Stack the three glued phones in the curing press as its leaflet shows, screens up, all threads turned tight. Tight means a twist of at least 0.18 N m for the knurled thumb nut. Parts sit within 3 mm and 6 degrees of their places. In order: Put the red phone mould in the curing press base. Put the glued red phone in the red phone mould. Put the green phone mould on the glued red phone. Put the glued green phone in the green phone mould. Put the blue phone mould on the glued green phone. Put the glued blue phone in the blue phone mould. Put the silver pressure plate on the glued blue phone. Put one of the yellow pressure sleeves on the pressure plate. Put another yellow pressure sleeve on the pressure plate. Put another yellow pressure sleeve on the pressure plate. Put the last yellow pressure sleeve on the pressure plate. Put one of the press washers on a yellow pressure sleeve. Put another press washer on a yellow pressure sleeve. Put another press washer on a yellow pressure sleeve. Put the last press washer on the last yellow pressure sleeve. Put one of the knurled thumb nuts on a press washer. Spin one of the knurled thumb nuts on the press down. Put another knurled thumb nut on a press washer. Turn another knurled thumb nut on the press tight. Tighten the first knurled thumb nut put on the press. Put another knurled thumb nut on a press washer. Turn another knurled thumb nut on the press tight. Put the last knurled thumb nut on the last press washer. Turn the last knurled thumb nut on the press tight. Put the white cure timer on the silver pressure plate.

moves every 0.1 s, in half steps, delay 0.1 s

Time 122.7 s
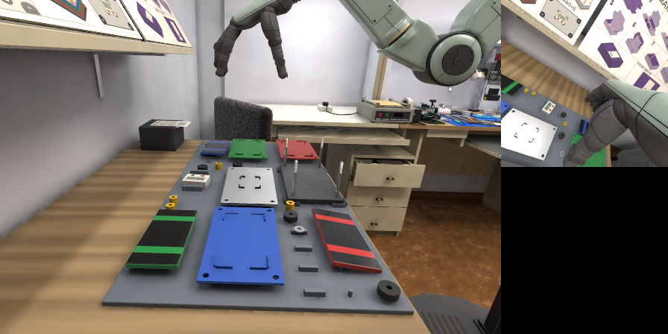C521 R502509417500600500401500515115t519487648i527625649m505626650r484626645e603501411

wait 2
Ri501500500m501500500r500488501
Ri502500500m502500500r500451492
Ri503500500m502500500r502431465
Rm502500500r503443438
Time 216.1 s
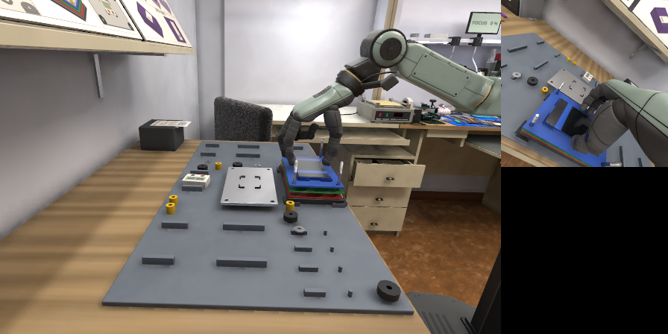C521 R536554403499600501400499505057t520518648i531594650m508594649r487548580e650519408

R487488496
R481488496
R474488495
R467488494t500499500i500502500m500502500
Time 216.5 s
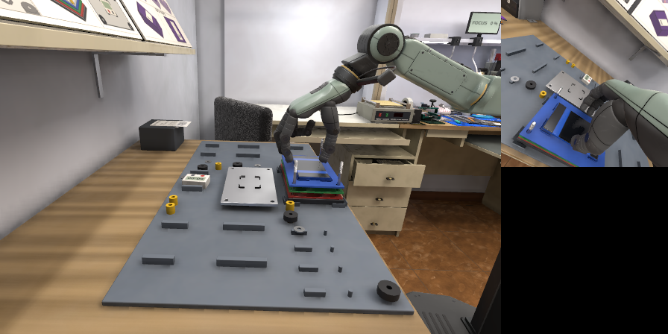C521 R533551402499600501400499505057t520518648i531594650m508594649r487548580e646519408

R462490491500498500500t500495500i500505500m500505500
R457492490t500492500i500508500m500509500
R453492489500498500500t500490500i500510500m500510500
R451494487500498500500t500489500i500511500m500511500
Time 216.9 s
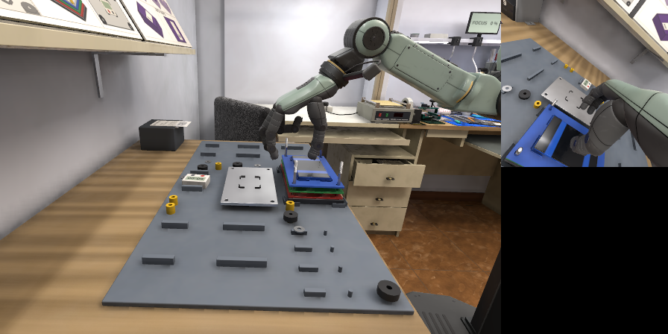C521 R525549400500600501400499504067t520514649i531599650m508599649r487548580e637518407

R450496486500498500500t500489500i500511500m500511500
R449498488500498500500t500489500i500511500m500511500
R450502489499498501500t500489500i500510500m500510500
R454506490499498501500t500489499i500510499m500510500
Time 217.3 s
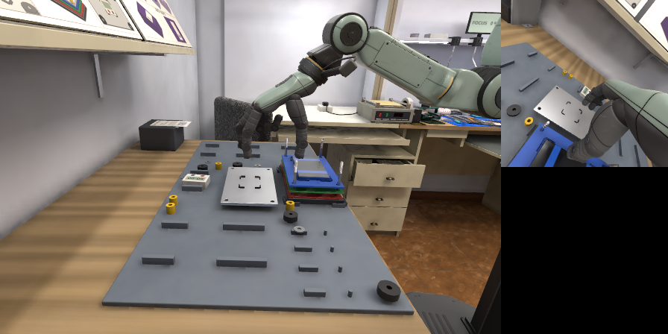C521 R515548397500600501400500503092t520501649i531612650m508612650r487548580e626516406

R462510491m500507500
R467512491500498500500i500503500m500504500
R476514494
R481516496
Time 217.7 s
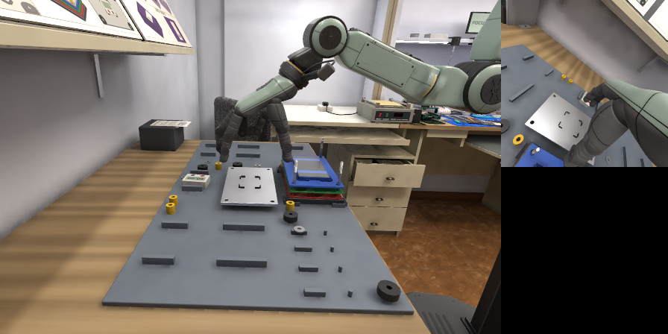C521 R505550395501600500400501501115t519489648i531624649m508624650r487548580e618513406

R490516499
R496514499
hold
hold
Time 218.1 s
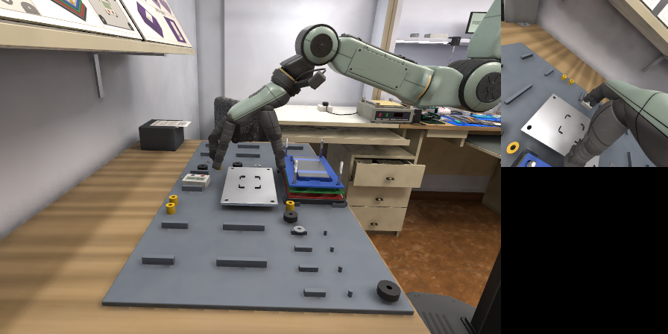C521 R502554394500600500400500501115t519489648i531624650m508624650r487548580e616513405

hold
R500516500
R501528501500498503500
R503532500
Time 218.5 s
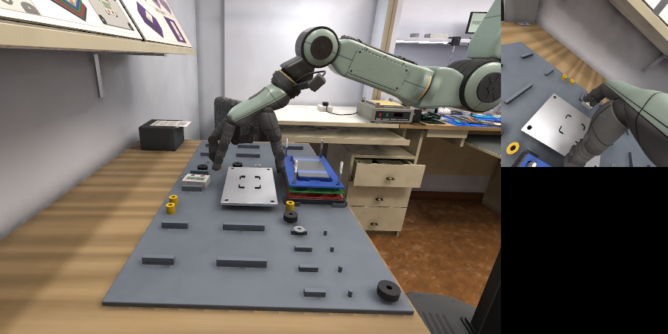C521 R502555394500600500400500501115t519489648i531624650m508624650r487548580e617513405

R500526500500500500500
R500524500
R500520500
R500518500
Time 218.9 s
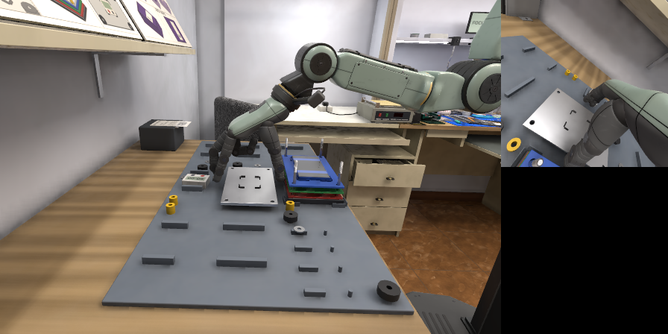C521 R502561394500600500400500500115t519489648i531624650m508624650r487548580e618513405

R500512500
hold
hold
Rt500506501i500498500m500498500
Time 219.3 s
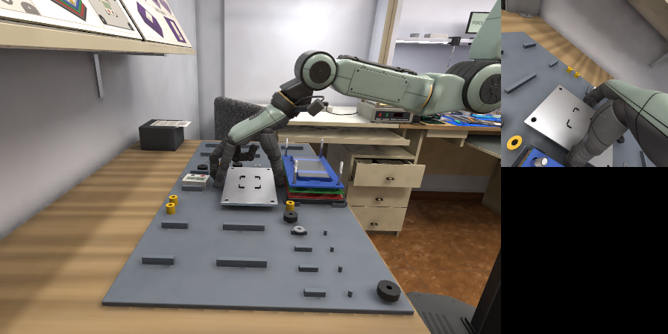C521 R502565394500600500400500500115t519489648i531624650m508624650r487548580e618513405

Rt500509501i500495500m500495500
Rt500505501i500495500m500495500
Rt500500501i500496500m500495500
Ri500501500m500495500
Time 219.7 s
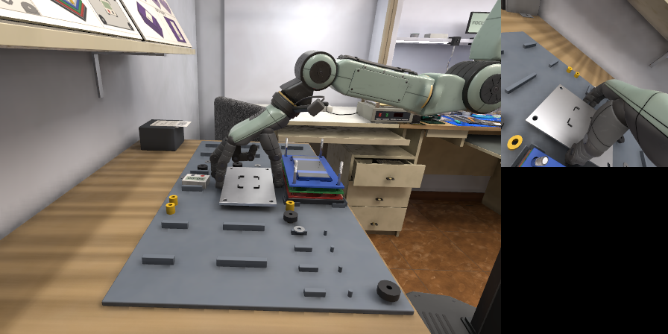C521 R502565394500600500400500500106t519494648i531619650m508620650r487548580e618513405

Ri500499500m500499500
R500500500t500514502i500494501m500496500r500500499
Rt501527503i499487502m500490501r500500496
Rt501536501i499483502m500484500
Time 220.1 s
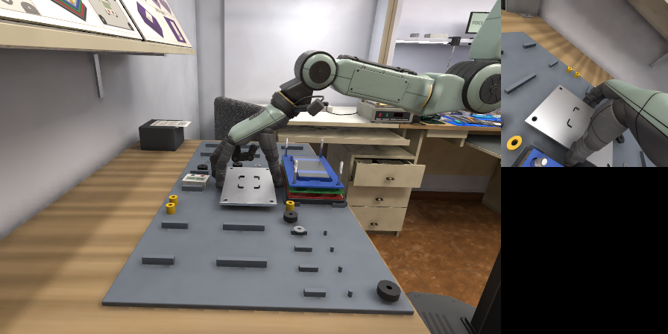C521 R502564394500600500400500500107t519492649i531618650m508618650r487548580e618513405

Rm500483500r500500496
Rt501532501i499482502r500500497
Rr500500497
Rr500501497
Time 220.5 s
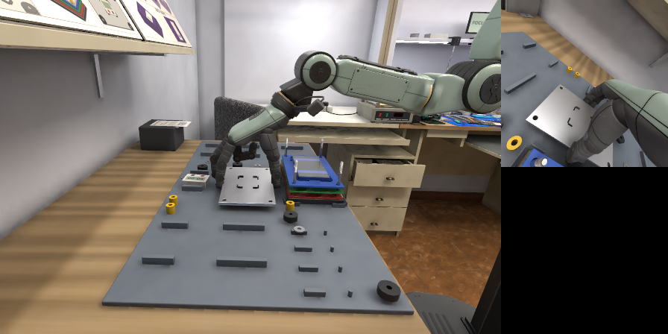C521 R502565394500600500400500500102t519496649i531618650m508618650r487548575e618513405

hold
Rr500501497
R500498500
R500486500r500501497
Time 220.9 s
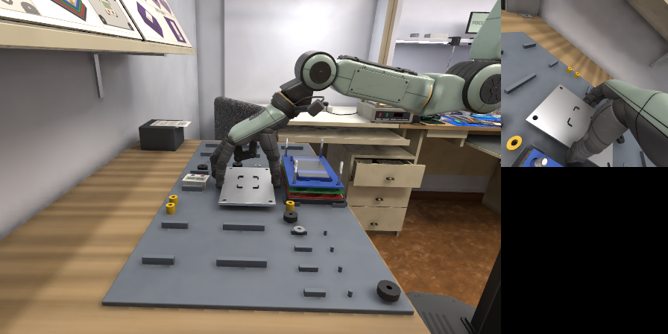C521 R502565394499600500400499500102t520496649i531617650m508618650r487549571e618513405

R500470500
R500458500
R500450500r500502499
R500442500
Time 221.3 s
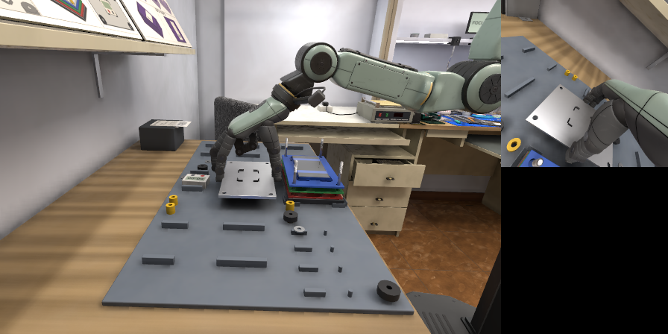C521 R502560394500600500400500500102t520496649i531617650m508618650r486550568e618513405

R499434499
R500434500
R500438500
R500446500
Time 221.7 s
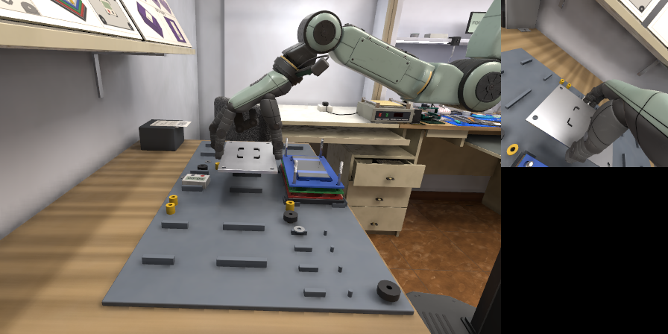C521 R502546394499600500400499500102t520496649i531617650m508618650r486552567e616512405

R501456501
R509474503
R517488505
R531496507
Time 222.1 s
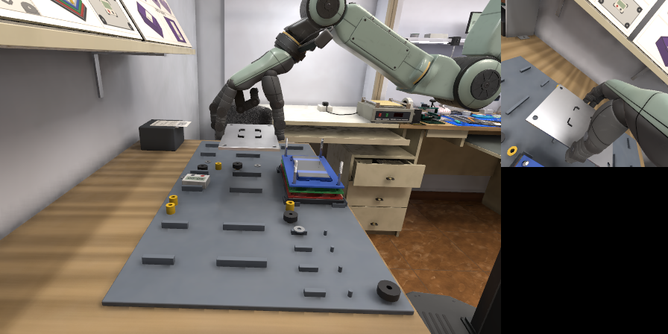C521 R503537394499600500400499500102t520496649i531617650m508618650r486552567e613511405

R540498510
R551500512
R560502515
R568504515499502499500
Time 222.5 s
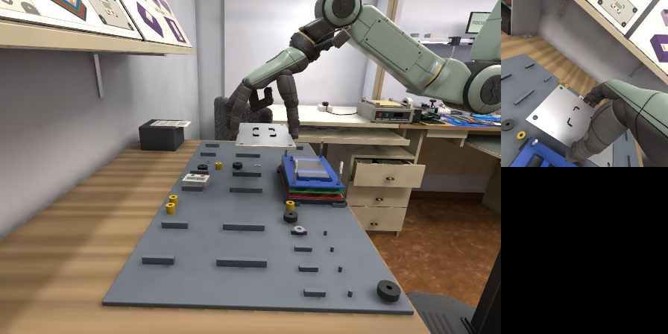C521 R510537396499600500400499500102t520496649i531617650m508618650r486552567e621514406

R573504516
R567506516
R558508514
R550510511
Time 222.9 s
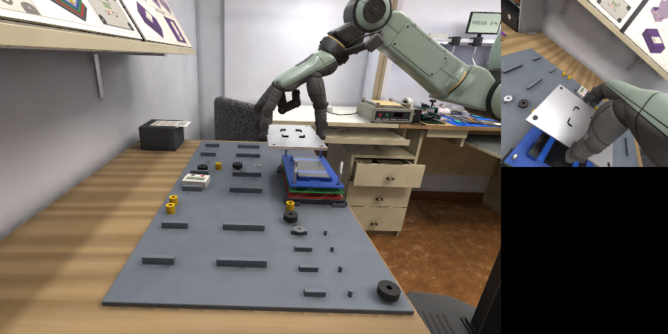C521 R526538400499600500400499501102t520496649i531617650m508618650r486552567e635517408

R538512509
R524512506
R514512505
R509506503
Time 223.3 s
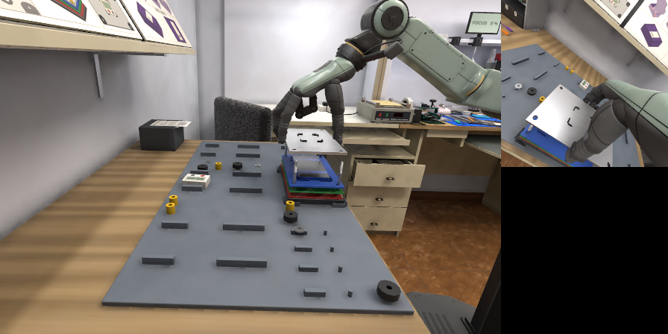C521 R535541402500600500400500501102t520496649i531617650m508618650r486552567e644518408

Rt499531501
hold
hold
R499506501
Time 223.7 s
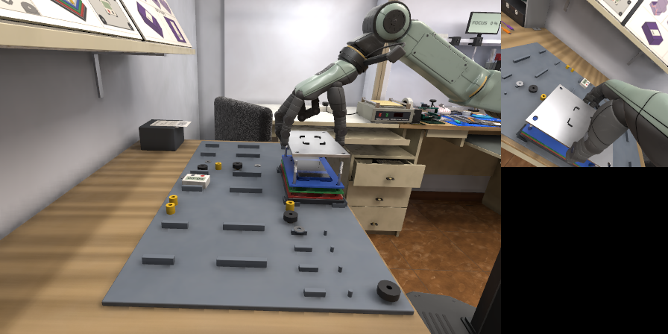C521 R536542402500600500400500501102t519496649i531617650m508618650r486552567e646518408

R499514501501500501500
R500516500t502532502
R500512500
R500506500
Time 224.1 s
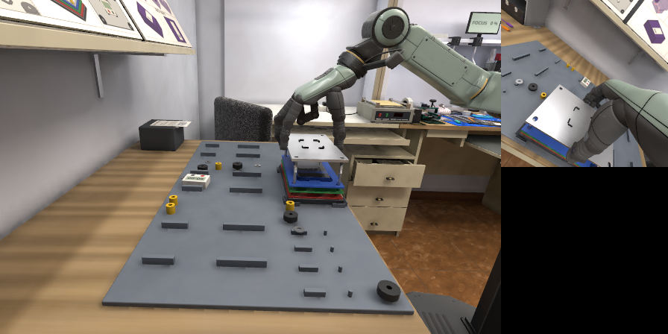C521 R536545403499600500400499501102t518496649i531617650m508617650r486552567e647519408

hold
hold
R501510499
R501520499497502500500
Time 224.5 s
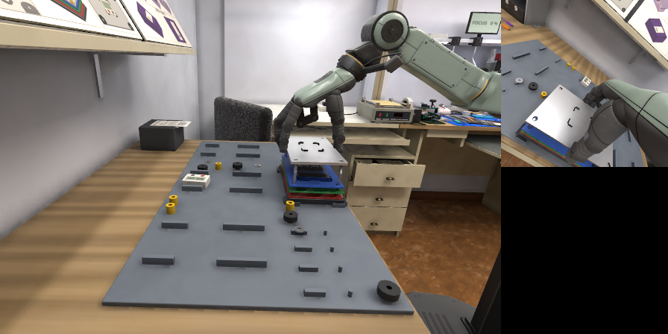C521 R536546403499600500400499501102t519496649i531617650m508617650r486552567e647519408

R501526499
R500522500
R501512499
hold
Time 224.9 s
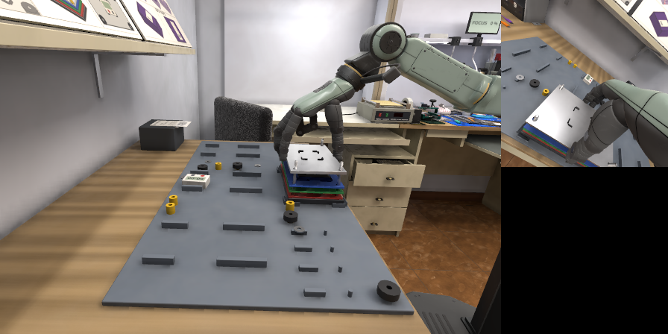C521 R536551402500600499400500502102t519496649i531617650m508617650r486552567e649519408

R500504500
hold
R501502501
R501492501t503532502m499484500
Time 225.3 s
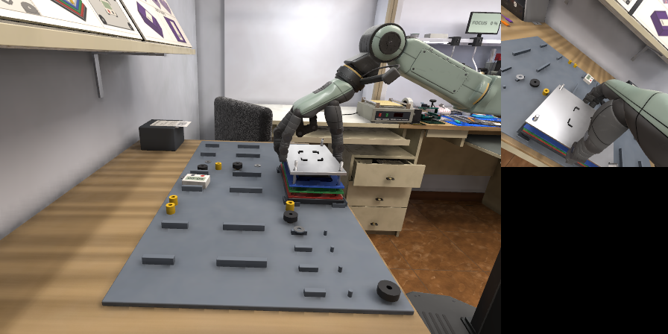C521 R536551402500600499400500502102t518496649i531617650m508617650r486552567e649519408

R500484500
R500484500
hold
hold
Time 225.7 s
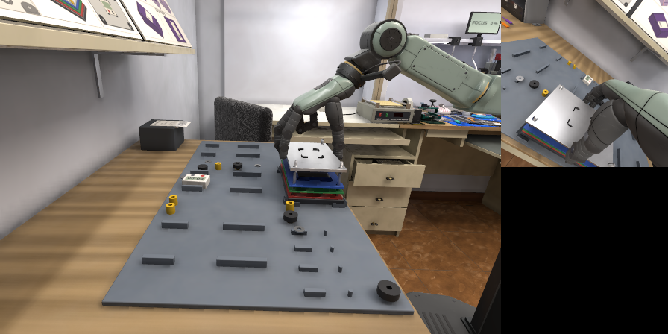C521 R536549402500600499400500502102t519496649i531617650m508617650r486552567e649519408

hold
R500502500
R499506501501498501500
R499510501
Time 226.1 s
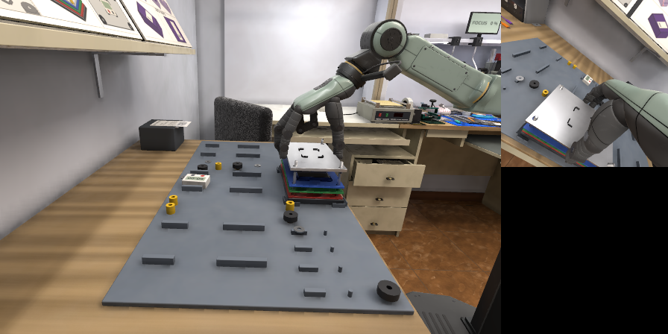C521 R536550402499600499400499502102t519495649i531617650m508617650r486552567e649519408

R500512500
R500508500
hold
hold
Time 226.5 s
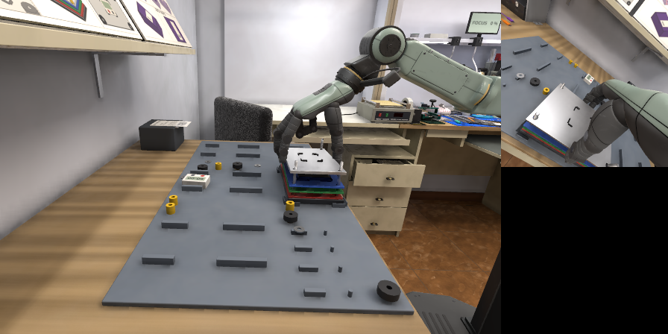C521 R536552402499600500400499501102t520495649i531616650m508617650r486552567e650519408

R500488500
R500478500
R500482500
hold
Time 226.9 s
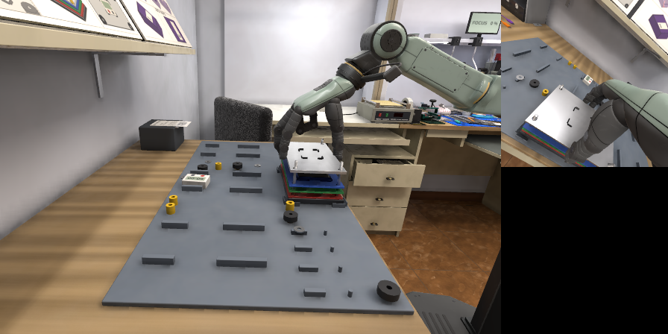C521 R536550402499600500400499501102t520495649i531616650m508617650r486552567e649519408

hold
hold
R500502500t500532501
R500506500500498500500
R500510500
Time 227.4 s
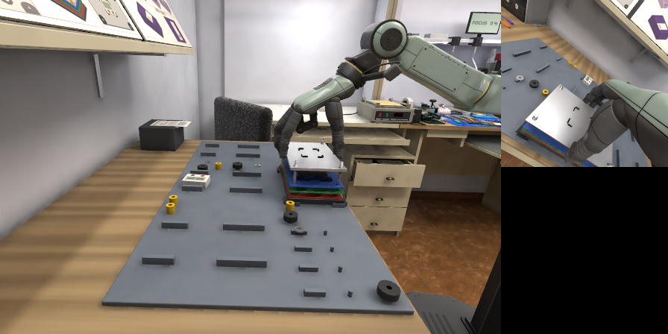C521 R536550402499600500400499501102t520495649i531616650m508617650r486552567e649519408

R500512500
R500508500
hold
hold
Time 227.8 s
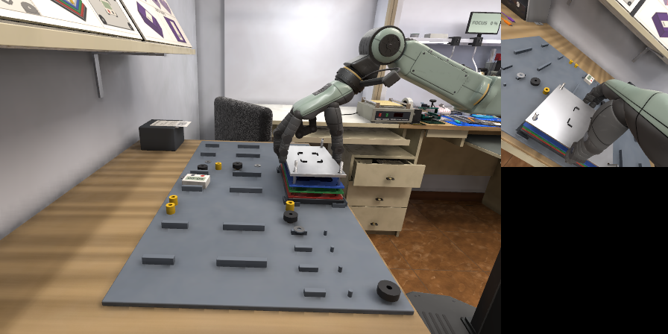C521 R536552403499600500400499500102t520495649i531616650m508617650r486552567e649519408

R501504501
R501510501
R500510500501500501500
R500508500
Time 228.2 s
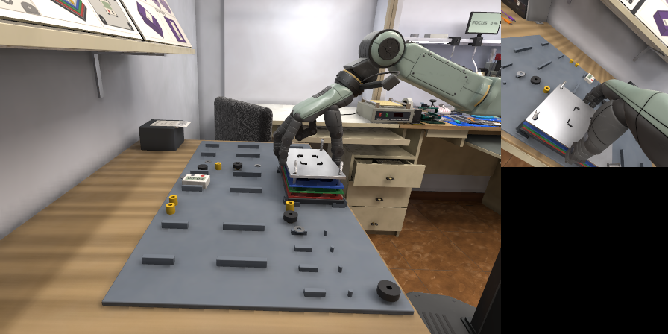C521 R536554403499600500400499500102t519495649i531617650m508617650r486552567e650519408

hold
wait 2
R500500500t500516502i500491501m500492500
Rt499500500i500499500m500499500
Rt500499500i500501500m500501500
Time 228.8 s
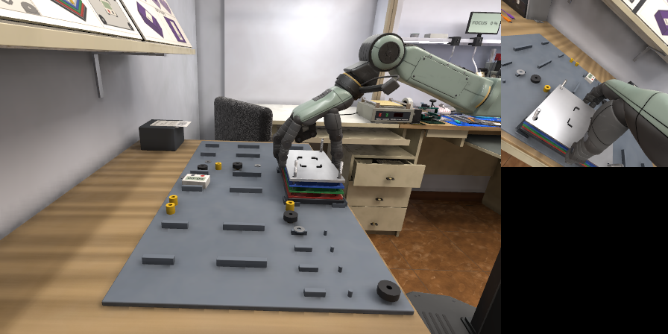C521 R536555403498600501400498500103t519495649i531617650m508617650r486552567e651519408

hold
Rt500501500i500501500m500501500
Rt500500501i500501500m500501500
Rt500497500i500501501m500505500r500500501
Rt500495499i500502501m500506500r500498505
Rt500497499i500504499r500499506
Ri500503499r500499506
